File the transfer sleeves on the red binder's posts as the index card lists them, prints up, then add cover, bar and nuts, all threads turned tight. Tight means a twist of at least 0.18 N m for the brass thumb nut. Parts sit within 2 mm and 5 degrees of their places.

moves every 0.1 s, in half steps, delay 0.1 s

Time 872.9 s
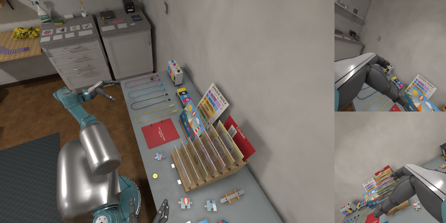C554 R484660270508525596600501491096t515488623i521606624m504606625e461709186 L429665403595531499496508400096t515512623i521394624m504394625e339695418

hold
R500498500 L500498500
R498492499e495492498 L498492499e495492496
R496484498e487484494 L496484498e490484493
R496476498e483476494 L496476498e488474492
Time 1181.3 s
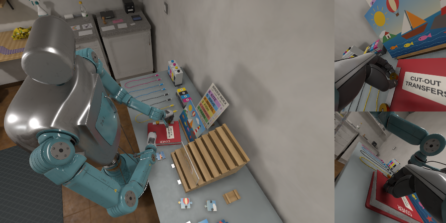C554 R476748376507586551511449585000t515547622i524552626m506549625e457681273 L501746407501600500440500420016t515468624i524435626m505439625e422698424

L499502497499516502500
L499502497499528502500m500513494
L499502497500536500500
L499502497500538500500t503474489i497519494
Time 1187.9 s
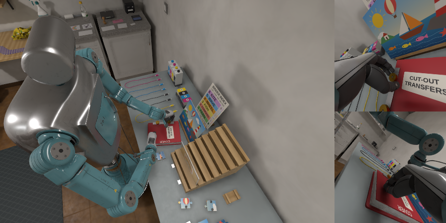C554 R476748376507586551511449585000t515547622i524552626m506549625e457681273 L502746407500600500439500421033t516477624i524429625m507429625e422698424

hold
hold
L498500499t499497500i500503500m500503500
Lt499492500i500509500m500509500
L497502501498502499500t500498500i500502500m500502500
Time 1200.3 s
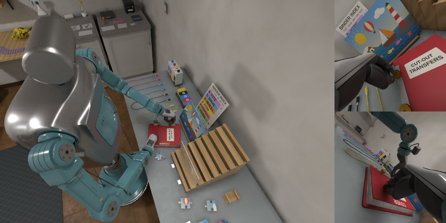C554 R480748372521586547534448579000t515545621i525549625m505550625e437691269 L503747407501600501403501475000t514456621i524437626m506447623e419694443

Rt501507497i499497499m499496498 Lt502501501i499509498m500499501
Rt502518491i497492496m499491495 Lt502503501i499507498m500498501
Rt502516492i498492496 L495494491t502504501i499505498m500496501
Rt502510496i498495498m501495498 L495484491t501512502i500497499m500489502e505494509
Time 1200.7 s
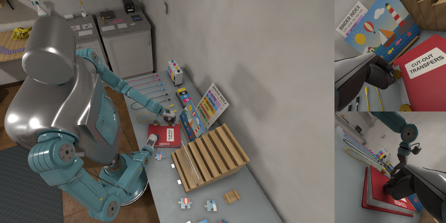C554 R480748373521586547534448579000t514548620i525546624m502547623e437691269 L503746406500600500403501475003t514459622i524437626m506445624e419694443

Rt502504499i499499499m502498499 L496474494t501521503i500489500m500481502
Rt501499502i499502501m503500501 L500468496t501522502i500488499m500481501
Rt501499502 L501472498500504500500i500489500
R500502500499500502500 L501478498500508500500i500495500
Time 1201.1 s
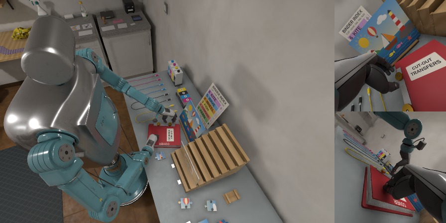C554 R480748372521586547534448579000t515547621i525549625m505548625e437691269 L503740405500600500403500477042t515481624i524425625m506424625e420693445

L501486498499508502500i500498500
Rt500496501i499499500m501500500 L502494496499508502500
Rt499496501m500500499 L502498495500508500500
Rm499500500 L501500494500510500500
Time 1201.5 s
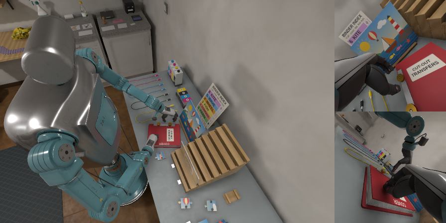C554 R480748372521586547534449579000t515547621i525549625m506549625e437691269 L503739405500600500402500483046t515484624i524423626m506423625e421692446

Rt499496501i500499500m499500500 L500500496500510500500
Ri501500500 L500500496500508500500
Rt499496501 L502500495500508500500
Rm500501501 L502500495498510499500
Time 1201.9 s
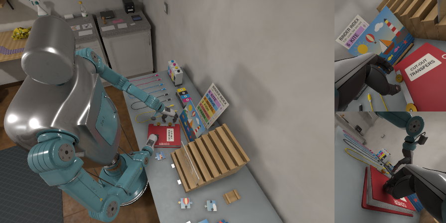C554 R480748372520586547534449579000t515547621i526550626m505549625e437691269 L503738403500600500401500489046t515484624i524423626m506423625e421691447

L502502496497510501500
Rt499496501 L500502496499508502500
R500504500i500501500 L500500496500506500500
Rt499495501 L501500498500504500500
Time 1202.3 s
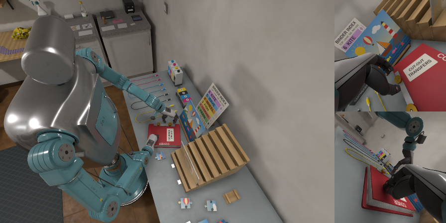C554 R480748372520586547534449579000t515546621i526549625m505549625e437691269 L503739402500600499400500495046t515484624i524423626m506423625e422691448

L500500500
hold
Rt499496501
Ri499499500
Rt499500500i499497499m500499500
Rt500501500i498497499 L500504500t500496500i500503500m500503500
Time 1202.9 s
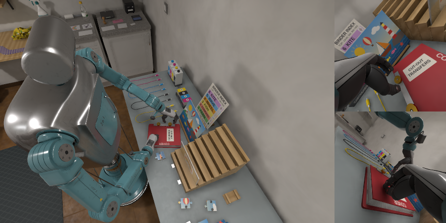C554 R480748372521586547534449579000t515545621i526551626m505549625e437691269 L503739402499600499400499496046t515484624i524423626m506423625e422691448

Ri498497499 L499516502t500491500i500509500m500508500
Rt500501501m501499499 L500530504503500499500t500488500i500512500m500512500
L500534504t500489500i500513500m500512500
Rt500501501i499496499 L499530502t500489500i500506500m500511500
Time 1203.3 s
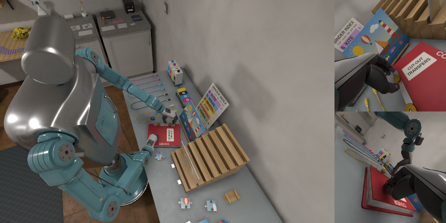C554 R480748372521586547534449579000t515546621i525551626m505549625e437691269 L503743403500600500400500496027t515474624i524432626m506432625e421691448

Rm500498499 L500520500t500497500i500506500m500505500
Ri498495498 L497516501500502500500t500497500i500501500m501500500
Rt500501501m500497499 Lt501494498i499505499m500503499
L495512502501504503500t501493498m500503499
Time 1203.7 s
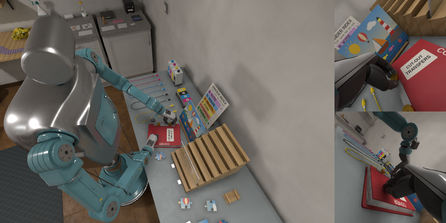C554 R479748372520586547534449579000t515546622i525550625m506549625e437691269 L504745403501600500400501497019t515470625i525435626m506437626e421692447

Rt501502500i498497499 L497508501501502503500t501492498i499507498m500505498
Rt501500500i498498499m500499498 L497508501499498502500t501492498m500506498
Lt501490497i499508497
Rt501504499i498496498m500497498 L496508500501502503500t501489497
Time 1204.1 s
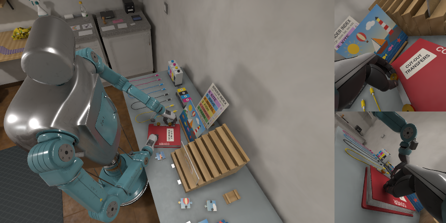C554 R479748372520586547534449579000t515547622i524551626m506550625e437691269 L504745403501600500400501497018t515470624i525436626m506438625e421692447

Rt501507498i498494497m500495497 L496508500502516501500t501488497i498508498m500506498
Rt501507497i498493497m500494497 L497506501502528501500t501487496m500507498
Rt501503499i499495498m500496498 L497506501499534502500t501486496i498509498
Rt500496501i500499500m499500500 L497506501499536502500t501485495i498510497m500507497
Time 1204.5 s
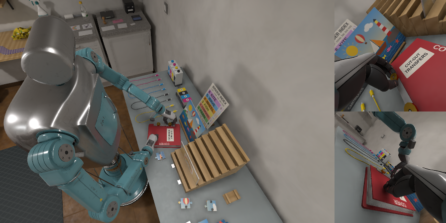C554 R479748372520586547534449579000t515547622i524550626m506550625e437691269 L504745403501600501400501510018t516470624i524436626m506438625e422689451

L496506498499538502500t500484495i498511496
Rt499497500i500499500 L496506498501540503500t500483494i498512496
Rt499502498i499496498m500497498 L495506496499540502500
Rt501512494i498491496m499493496 L495506496499538502500t499482494i498514496m500506498
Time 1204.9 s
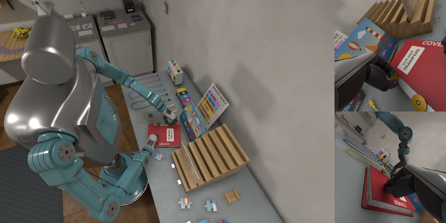C554 R479748372520586547534449579000t515547622i525552626m505550625e437691269 L504746404501600501407500536016t517469624i524435626m506440624e425684457

Rt501510496i497491497m499492497 L495506496499536502500
Rt501505498i498495498m500495498 L494506495499534502500t498480493i498515495m500506498
Rt501500501i499499500m502498500 L494506495501524503500
Rm502498499 L494506495501514503500t497478492i498517495
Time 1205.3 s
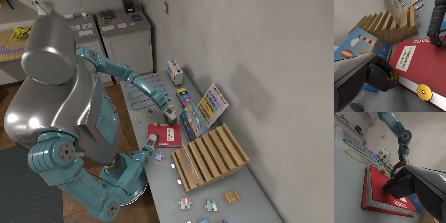C554 R480748373520586547534449579000t514547621i525549625m503548625e437691270 L504746404501600500417501556016t518469624i524435626m506441624e429680461

Ri499497499
Rt501501500i498495498m501496498 Lt497476491m500506498
Lt497475490i498518494m500507497
hold
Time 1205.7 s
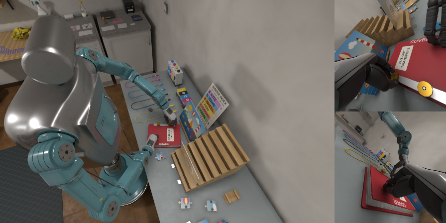C554 R480748372521586547534449579000t515547622i525550626m506549625e437691269 L504746404501600500419501559016t518469624i524435626m506441624e430679461

Lt497473489i498519493m500508496
L492506494499504502500t498486495i499510497m500504498
L492506494499506502500t501500500i499500500m500501500
Lt500501500i499499500m500499500
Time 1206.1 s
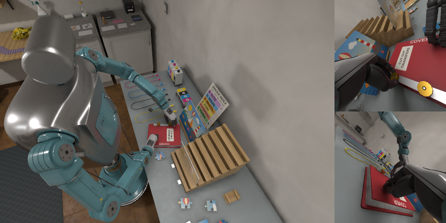C554 R480748372521586547534449579000t516547622i525550626m506549625e437691269 L504746404501600500420501560017t518470624i524434626m506441624e430679461

L494506495501502503500t500501500i499498500m500498500
L492506494501480503500t499502500i500498500m500497500
L493504492499444502500t500503500i500498500m500496501
L494502495499418502500t499506500i500496500m501489501
